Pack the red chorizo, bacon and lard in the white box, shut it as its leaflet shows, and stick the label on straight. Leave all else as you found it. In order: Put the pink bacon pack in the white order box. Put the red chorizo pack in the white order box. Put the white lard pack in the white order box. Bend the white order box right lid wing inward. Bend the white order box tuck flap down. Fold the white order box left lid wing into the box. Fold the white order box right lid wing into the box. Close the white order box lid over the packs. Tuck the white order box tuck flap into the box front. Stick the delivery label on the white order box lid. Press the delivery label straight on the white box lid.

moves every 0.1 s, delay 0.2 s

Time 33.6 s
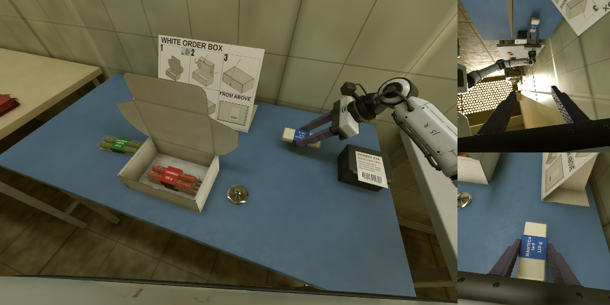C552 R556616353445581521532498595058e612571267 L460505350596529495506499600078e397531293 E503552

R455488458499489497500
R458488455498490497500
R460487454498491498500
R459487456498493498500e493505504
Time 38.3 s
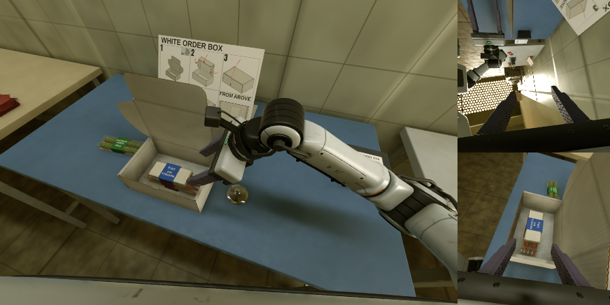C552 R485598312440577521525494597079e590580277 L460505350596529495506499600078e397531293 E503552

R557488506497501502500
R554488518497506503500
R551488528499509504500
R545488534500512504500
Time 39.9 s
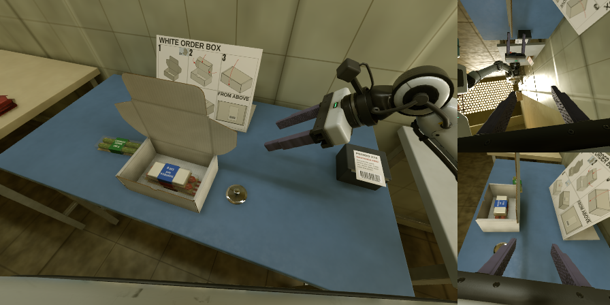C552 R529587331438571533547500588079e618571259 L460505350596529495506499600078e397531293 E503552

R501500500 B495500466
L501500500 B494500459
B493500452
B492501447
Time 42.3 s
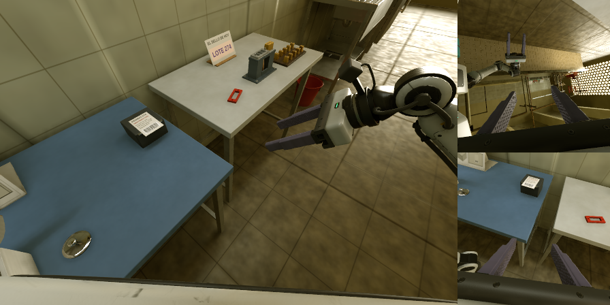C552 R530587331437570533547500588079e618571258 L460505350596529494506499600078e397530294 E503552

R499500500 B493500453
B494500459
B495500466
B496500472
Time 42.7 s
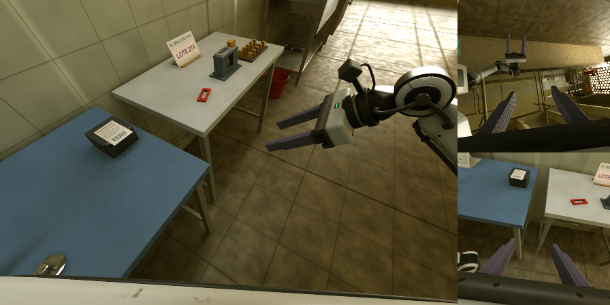C552 R529587331437571533547500588079e618571258 L460505350596529495506499600078e397530294 E503552

R499500501 B497500479
L499500500 B498500486
L498500500
R499500500 B496500503
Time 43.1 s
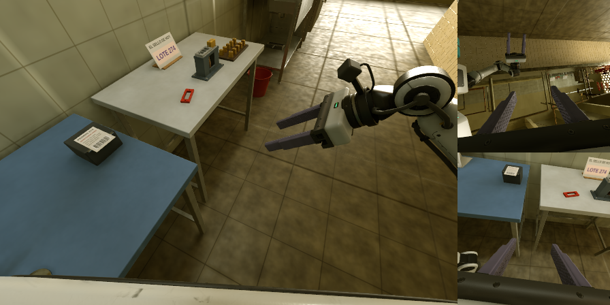C552 R529587331437571533547500588079e618571258 L460505350595529495506499600078e397530294 E503552

B488500513
B476500524
B464499536
R499499499 L498499497 B454498546
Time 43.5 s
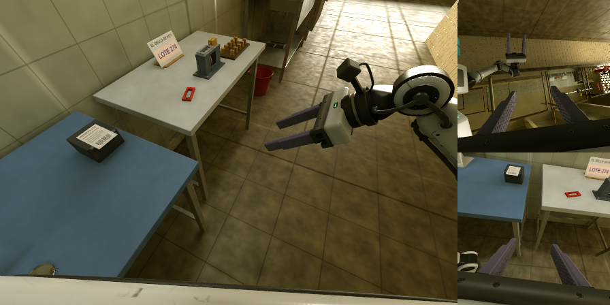C552 R529587331437571533547501588079e618571258 L460505350596529494506499600078e397530293 E503552

R499499499 B447498554
B441497560
B437496564
L500499499 B435496566
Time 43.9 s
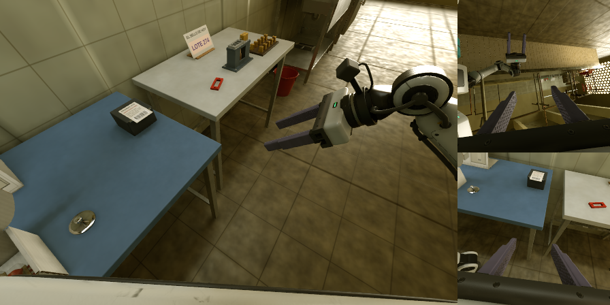C552 R529587331438571533547500588079e619571259 L459505350596529495506499600078e399530299 E503552

R500499500 B436496566
B438496564
B443496559
R501501500 B449497553
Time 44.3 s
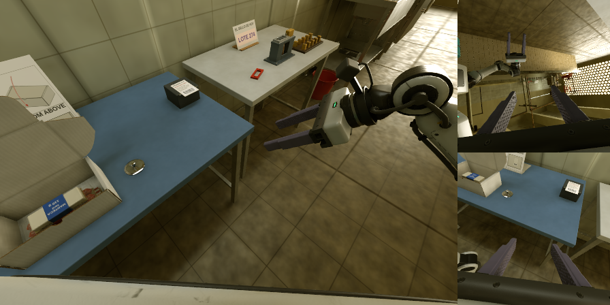C552 R529587331438571533547500588079e618571259 L459505350596529495506499600078e397530293 E503552

B457498544
B467499535
R501500501 L502501502 B477500524
B489500512
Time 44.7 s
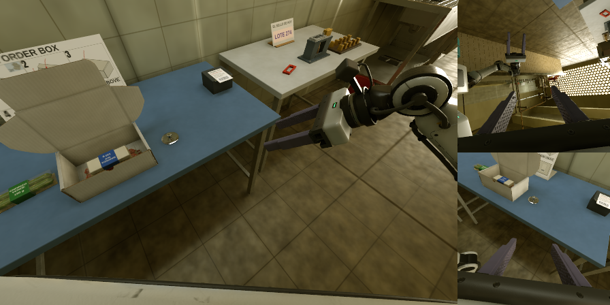C552 R529587331438571533547500588079e618571259 L459505350596529495506499600078e397531294 E503552

R502501501 L502501502 B499500506
B506500512
B511500525
R498500500 B516501538
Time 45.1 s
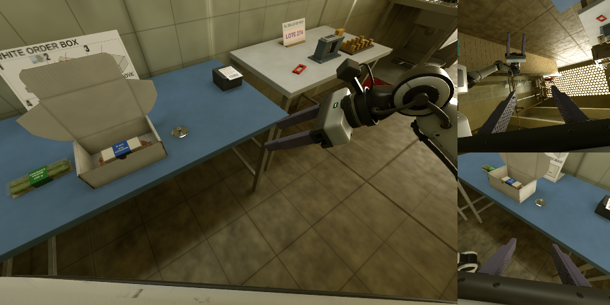C552 R529587331437571533547500588079e618571259 L460505350595529495506499600078e397530293 E503552

L498500500 B520501549
R499500501 B524501559
L499500500 B527502566
R499500500 B529502571
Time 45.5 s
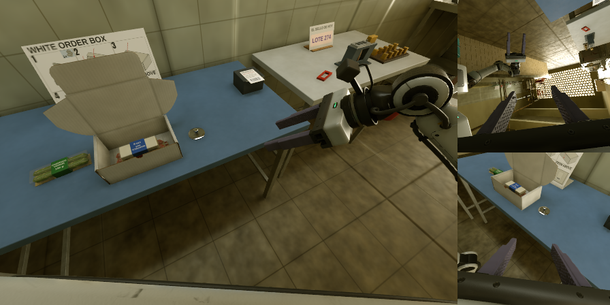C552 R529587331437571533547500588079e618571259 L459505350596529495506499600078e397530293 E503552

L498501500 B531502574
B531502575
B530502573
B529502569
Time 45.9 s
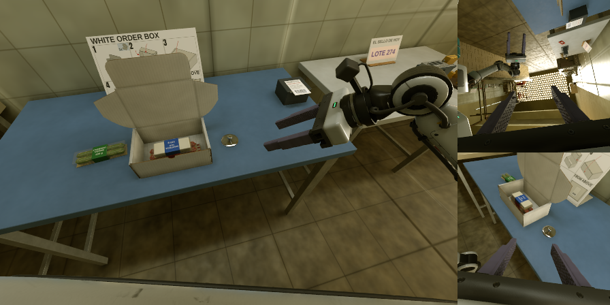C552 R529587331437571533547500588079e617571259 L459505350596529495506499600078e396530293 E503552

B527502564
B523502556
B519501546
L501499499 B514500535
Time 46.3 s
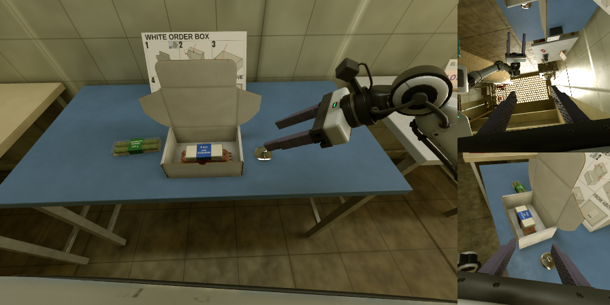C552 R529587331438571533547500588079e618571259 L459505350596529495506499600078e397530293 E503552

B509500524
B504500511
R502499499 L502499499
hold
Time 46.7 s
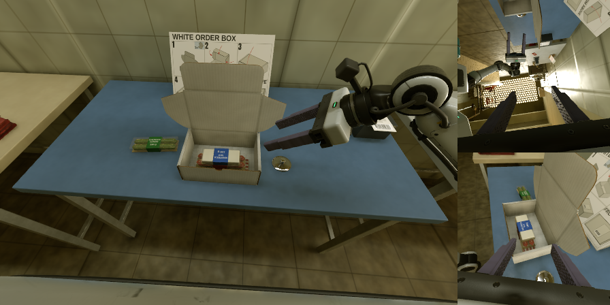C552 R529587331438571533547500588079e618571259 L459505350596529495506499600078e397530293 E503552

R501500500
hold
hold
hold
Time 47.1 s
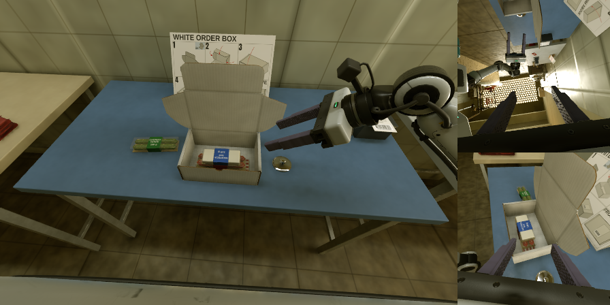C552 R529587331438571533547500588079e618571259 L460505350596529495506499600078e397530293 E503552

R508499505498499499491 L501513503502500504489
R517497512497497498470 L501529506504501509470
R526493519496494497500 L502546509504502512500
R532491524496491497473 L503557512502503513460
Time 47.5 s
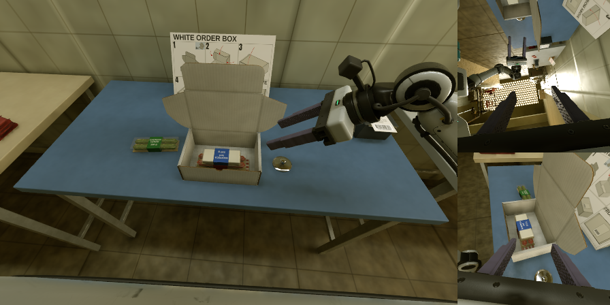C552 R533586333438572530545502589064e618569260 L460511351593535495507496600078e397531294 E503552

R529489528498488499500 L503562514499502510500
R523489531500486500497 L503561516497501504475
R514489531502485500500 L503557517497500495500
R507490529503485500500 L503551517497499488500
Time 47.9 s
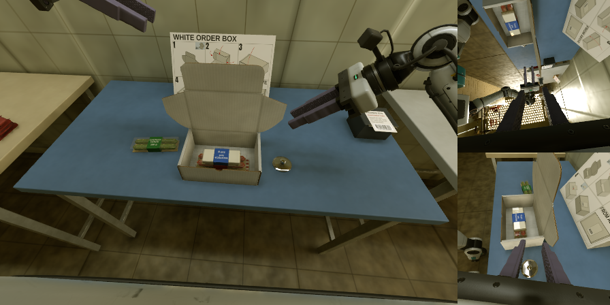C552 R545582345435574516529504596034e613563270 L461536357588547492510498599034e399538295 E503552

R502493524503488500500 L502539514498499487500
R500495519503491500500 L502525511499498489500
R500498510502495500500 L501511505500499494500
R500499503 L500504501
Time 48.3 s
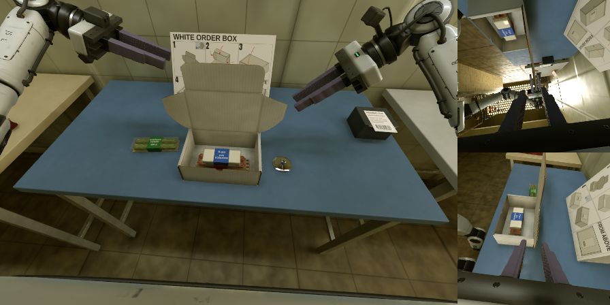C552 R547578356431573505508501600034e603556282 L463555363595530492508499600034e402549295 E503552

hold
hold
R494507501500500499496 L508502500500500500496
R488513501500500499491 L517504499500500500491
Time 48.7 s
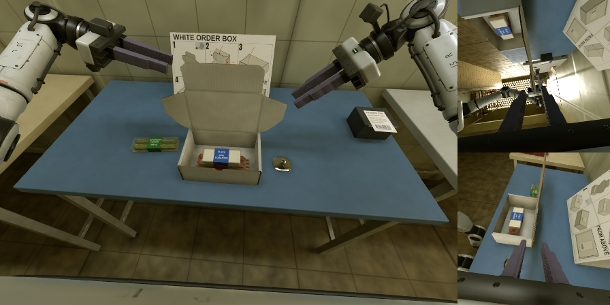C552 R547578356432573506508500600034e602556283 L463555363595529492509499600034e402550295 E503552

R483517501500500500500 L523506498
R482518501 L524507498500500500488
R484517501500500500497 L522507499
R488514501 L517505499
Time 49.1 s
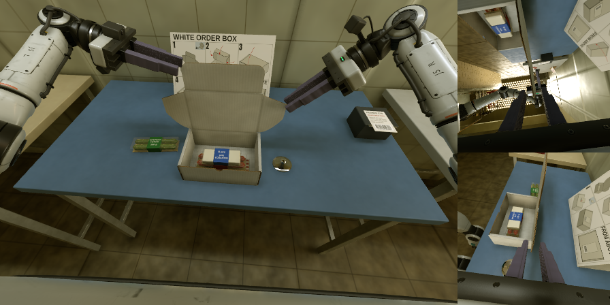C552 R540584357432573505508500600025e600559284 L472557363595529492509499600022e403554295 E503552

R493507501 L510503499
hold
hold
R500500500500500500478 L499500500500500500478
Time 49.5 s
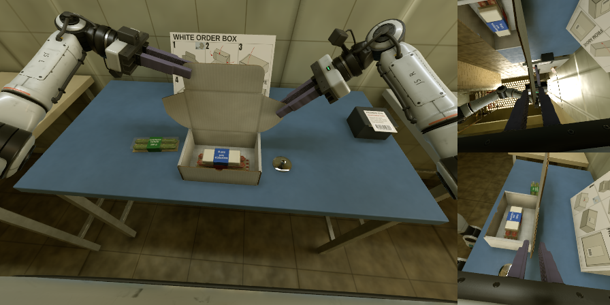C552 R537588357432573505508500600022e599561284 L476559362595529492509499600022e404555295 E503552

hold
hold
hold
hold
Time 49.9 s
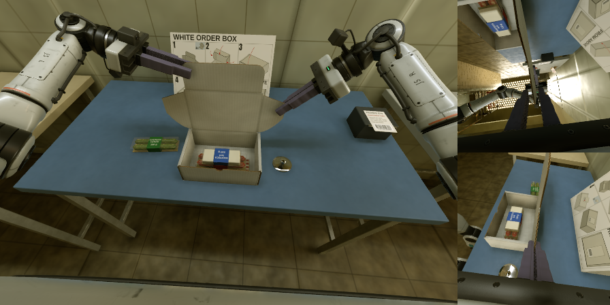C552 R537588357432573505508500600002e599561284 L476559362595529492509499600014e404555295 E503552

hold
hold
hold
R499500497501508500500 L500500495509499499500
R499500494501515500500 L499501490519499498500
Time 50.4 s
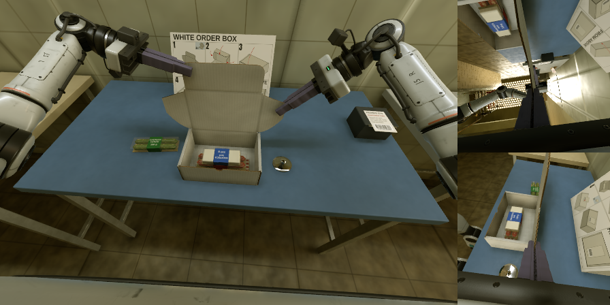C552 R537588357432573505508501600002e599561284 L476559362595529492509499600002e404555295 E503552

R498500491500519500500 L499503486527500498500
R497500491499521500500 L499505485532500497500e479528472
R496500490499522500500 L499508484536500497500
R495500490499522500500e512508483 L499510484537500497500
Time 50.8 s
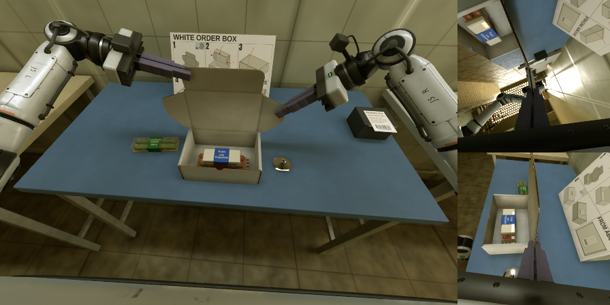C552 R536588354436573525535499594002e608566274 L476560357596527504507463593002e395565285 E503552

R495499491498520501500e507507488 L499512486536501497500
R494499492498520501500 L500514489535501497500
R494500493498520501500 L500515491533500498500
R493500493498519500500 L500515492530500498500
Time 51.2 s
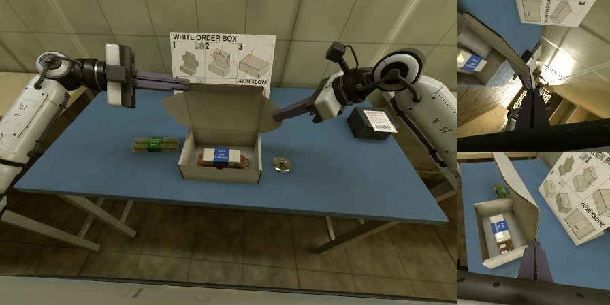C552 R534588350447573544563499578002e612570267 L475564351597517516505419559002e389576272 E503552

R493500494498520500500 L500515495529500498500
R492501494498521500500 L501516496528500498500
R491501494498522500500 L501516498527500498500
R490501495498522501500 L501516499526500499500
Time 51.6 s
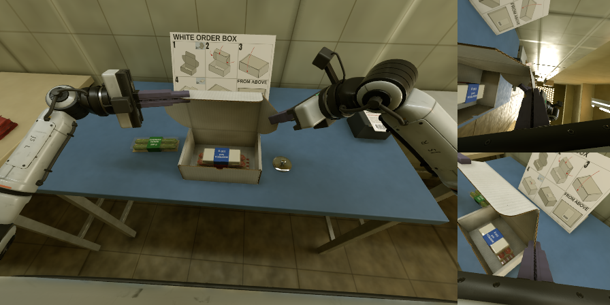C552 R531588347464572559584499554002e610572268 L475570348598505521501402517002e392587263 E503552

R491501496498520501500 L501516501526500499500
R492500497498516500528 L501516502526500498500
R495500499498509500500 L501516503526500498500
L502516504526500499500
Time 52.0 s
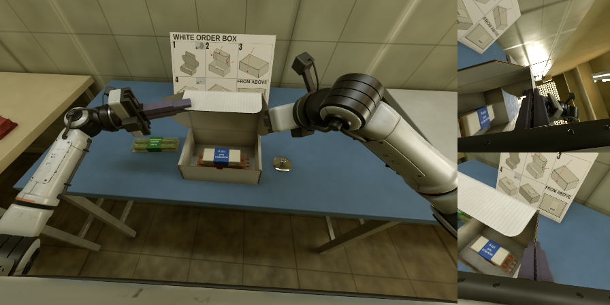C552 R527588346483572567597499525002e599575275 L475576348598493521498403476002e400594261 E503552

R502501501 L502515506525500499500
R504501502 L501514508525500498500
R506501503 L501514510525499498500
R508498501500500500504 L501513511525499499500
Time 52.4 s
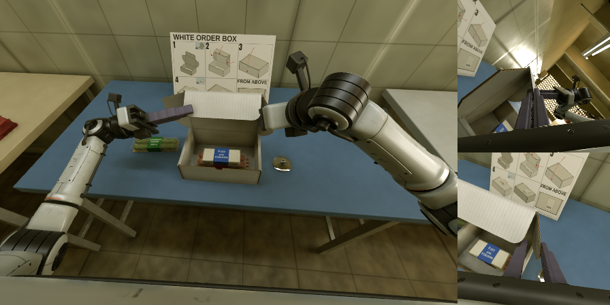C552 R528588346485573567597500523030e599575276 L475581351597482515494421439002e409597266 E503552

R512487492500499500500 L502512512524499499500
R514477485501497499509 L502511512523499499500
R512480493504487496500 L502510510519499499500
R508489506507477493508 L501508508513499499500
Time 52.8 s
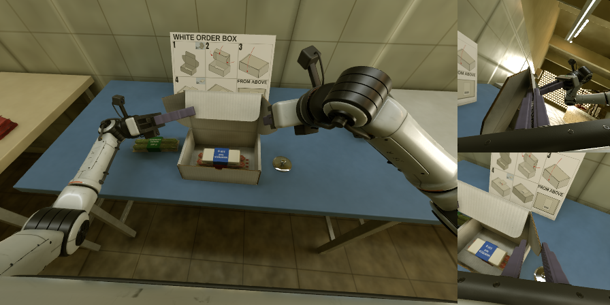C552 R533582343484572567597499525043e603572274 L475584355596474506492450414002e417592277 E503552

R506496513509473492500 L501507505506499500500
R503498512509475492500
R501499507506485495500
L501505501
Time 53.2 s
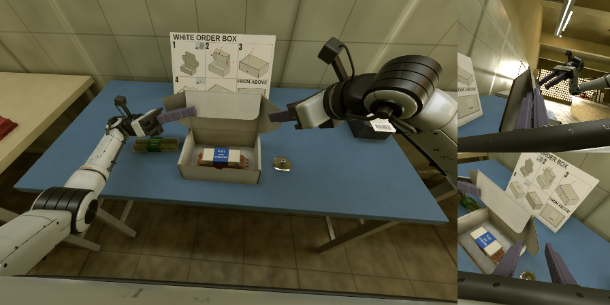C552 R535579347467567566581483557051e614568266 L476585357596473503492463407002e419588282 E503552

hold
R501500501
R501500502500499500508 L501505500497500501500
R502500505503490497500 L500503497490500501500
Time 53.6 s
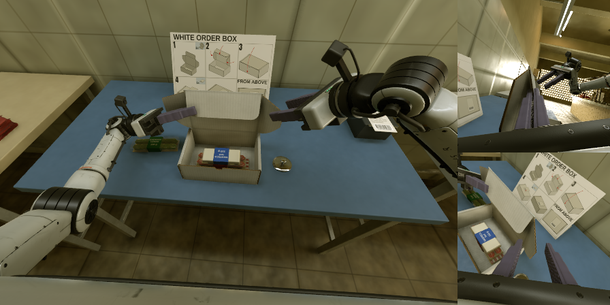C552 R535579347465566566578481560051e615568265 L476585357596473503492463407002e419588282 E503552

R503500508506481494514 L500500493481500502510
R503500507508478493500 L500498490475500503505e488520469
R503499506508479493510 L500496489472500503511
R503499505507479493500 L500494490470500503500
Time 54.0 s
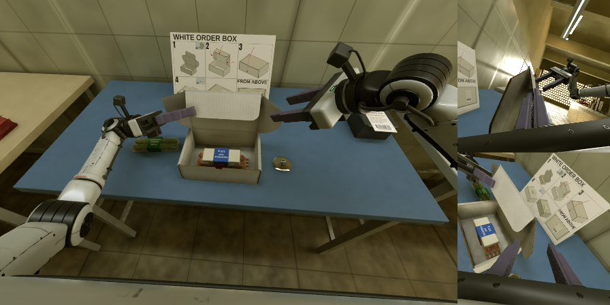C552 R536579350455564562561471574065e618565262 L475584354597476509493443418002e416594273 E503552

R503499504506479493506 L500493491470500503526
R503500502506479492500 L500490492471500502500
R504500500506479491505 L500488493471500502500
R504499501507478491500 L500487494471501502500
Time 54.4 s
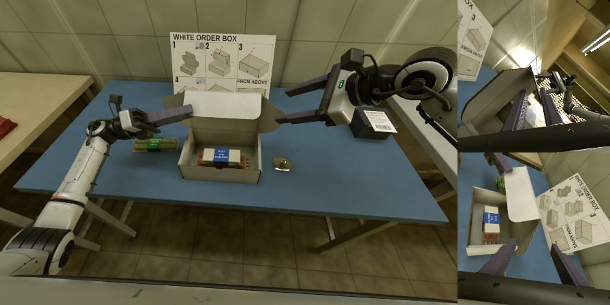C552 R538579351444565552531458585077e620563262 L475580350597486518497413450028e407597263 E503552

R503499504507478491504 L498487496472501501503
R503498508507477490500 L491486496472500501500
R503498511508476490500 L481487495474500503503
R502496516508476489500 L466492496488500508500e474479499
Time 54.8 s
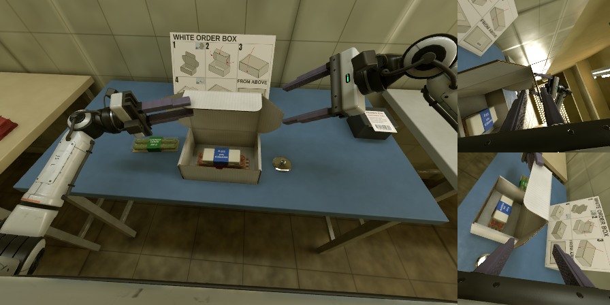C552 R539578353438568538495448585086e617560267 L474574348598497522499400492031e396592261 E503552

R500497520508478489500 L455498498503501514500e477478501
R492505519507484492500 L456503505514503522500
R485516515504491495503 L463506511519504528500
R484519511502496497500 L466507515519502531500
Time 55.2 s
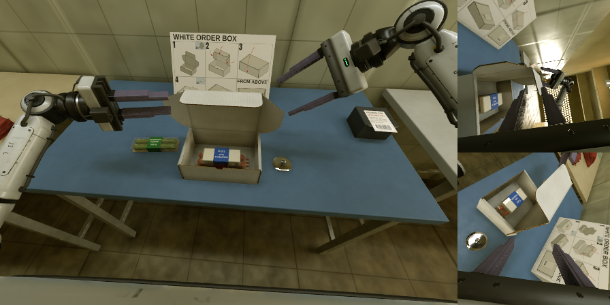C552 R539578360437573526461442572086e608556279 L457573348596519521521402493034e386581262 E503552

R486515506 L464508518517498532500
R492509502 L462509520513492532500
L462509520508485531500
L467508519502478525500
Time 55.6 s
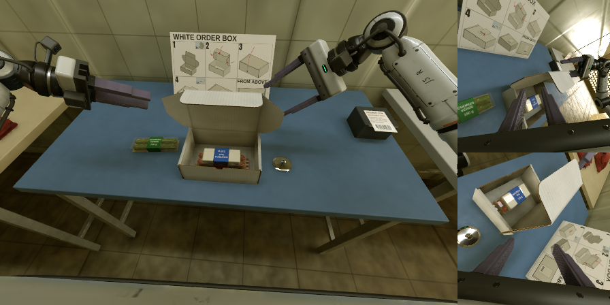C552 R533584363438575525457442569089e603558282 L441577355577555533563427473034e379568265 E503552

L473507517497474519500
L479507513495472512500
L484506511496471508500e503498506
L487506509496471505500e508503511
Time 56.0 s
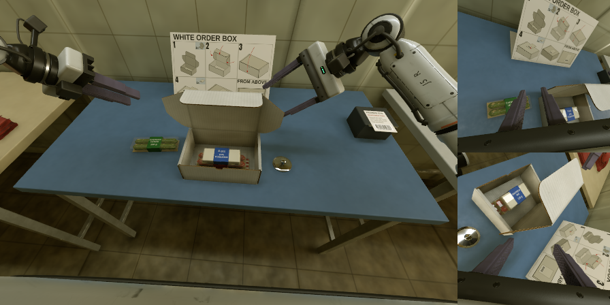C552 R533584363438575525457442569089e603558282 L428580363541575553587451502034e375560264 E503552

L488506509495470504500
L490508510495473506500
L494507512496480508500
L502504510499502509500
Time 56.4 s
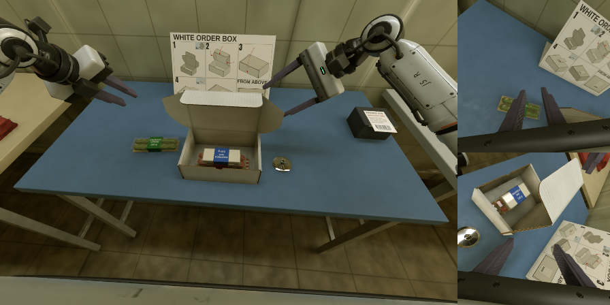C552 R533585363438575525457442569089e603558282 L423583367510581558581459542034e380562271 E503552

L510501506502524509500
L512500503504532508500
L513499501505533506500
L513498500505532505500
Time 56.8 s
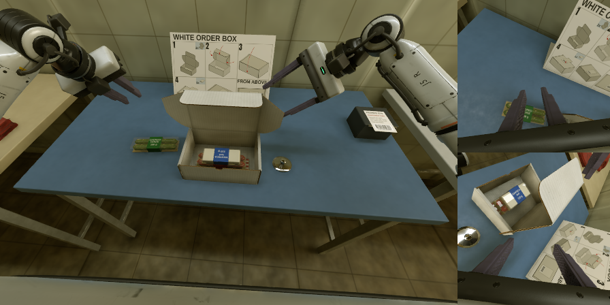C552 R533585363438575525457442569089e603558282 L426584370512581558593470522034e381561274 E503552

L512498500505530504500
L512498499505529503500
L512498498506529502500
L511497498506529502500
